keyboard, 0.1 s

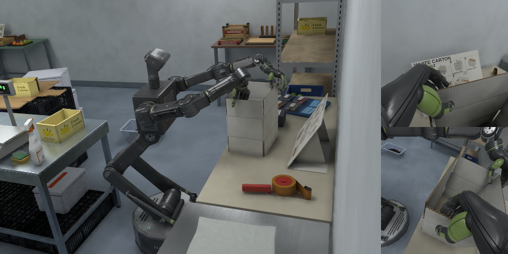R 166 740 1823, -31 95 7, 40 6 92, 28, tips 15 26 124, 21 69 125, 5 69 125, -12 68 121, -27 69 109. L 421 735 1975, -11 78 -61, -88 20 42, 32, tips 15 -20 124, 21 -68 125, 4 -66 125, -13 -65 122, -28 -67 110. Base. Camera 1845, -4 42 90, 100 9 0

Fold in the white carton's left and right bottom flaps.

R> z8 thumb 0 1 0 little 0 2 0 L> z4 thumb 0 -2 0 ring 0 -2 0
